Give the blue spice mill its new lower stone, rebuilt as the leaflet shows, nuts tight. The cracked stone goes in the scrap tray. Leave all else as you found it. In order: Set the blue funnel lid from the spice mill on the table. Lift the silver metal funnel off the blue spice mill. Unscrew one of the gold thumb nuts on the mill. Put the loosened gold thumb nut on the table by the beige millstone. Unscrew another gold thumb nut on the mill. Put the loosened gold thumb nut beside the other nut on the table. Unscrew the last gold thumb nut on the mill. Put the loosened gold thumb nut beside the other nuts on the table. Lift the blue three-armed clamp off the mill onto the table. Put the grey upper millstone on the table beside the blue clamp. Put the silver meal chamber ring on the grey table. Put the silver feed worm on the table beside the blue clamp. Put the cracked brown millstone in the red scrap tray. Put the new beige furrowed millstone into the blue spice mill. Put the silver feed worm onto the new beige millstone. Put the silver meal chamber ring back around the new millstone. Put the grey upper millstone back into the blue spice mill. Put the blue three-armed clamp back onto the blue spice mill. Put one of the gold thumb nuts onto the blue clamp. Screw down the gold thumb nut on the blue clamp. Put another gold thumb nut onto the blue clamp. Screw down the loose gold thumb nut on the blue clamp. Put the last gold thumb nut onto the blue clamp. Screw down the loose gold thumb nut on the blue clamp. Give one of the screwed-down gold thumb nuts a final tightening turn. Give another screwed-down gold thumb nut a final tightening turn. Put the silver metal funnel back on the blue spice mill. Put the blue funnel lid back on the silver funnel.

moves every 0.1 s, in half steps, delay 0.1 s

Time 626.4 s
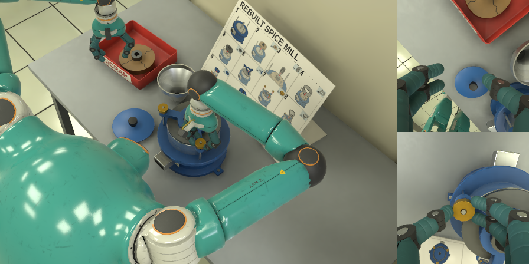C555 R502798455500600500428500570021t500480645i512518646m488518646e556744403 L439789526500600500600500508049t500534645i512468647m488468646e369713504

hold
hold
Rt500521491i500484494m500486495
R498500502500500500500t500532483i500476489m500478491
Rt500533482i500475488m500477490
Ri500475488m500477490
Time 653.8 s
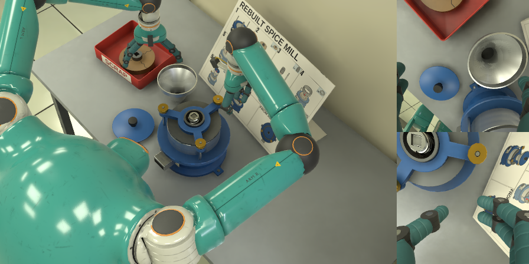C555 R526784475500600501557499582037t500473645i512526646m488527647e554740406 L469797526500600500600500508126t500581642i512420644m488421644e399718509

R560494420 L571532501
R561498418 L543542500
R559498418 L518536499
R556500421498500500500 L504518501
R550510430
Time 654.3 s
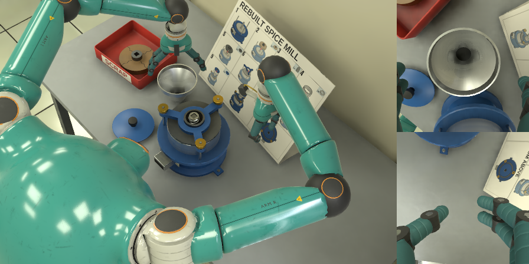C555 R543784452500600501557499582037t500473645i512526646m488527647e565740381 L485806526500600500600500508126t500581642i512420644m488421644e415726507

R531526455
R514536478
R505522495
R502506500
hold
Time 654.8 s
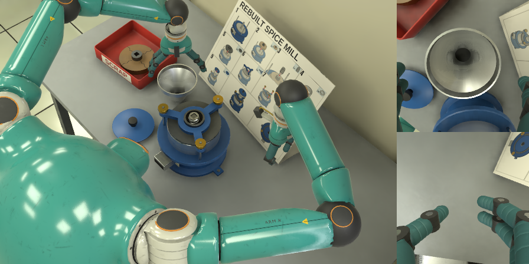C555 R550789441500600500557500582037t500473645i512526646m488527647e567741369 L485807526500600500600500508126t500581642i512420644m488421644e415726508

hold
hold
hold
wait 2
L500522498
L500542498
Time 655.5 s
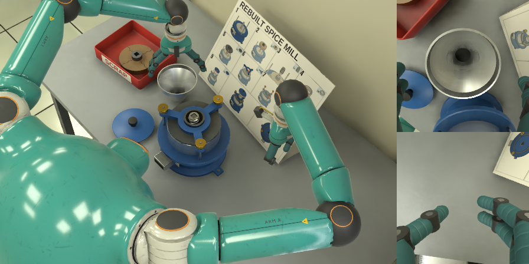C555 R551789441500600500557500582037t500473645i512526646m488527647e567741369 L485807526500600500600500508126t500581642i512420644m488421644e415726508

R500502502 L500544498
L500536500
R500500500 L498528500
L498522498
L500512498
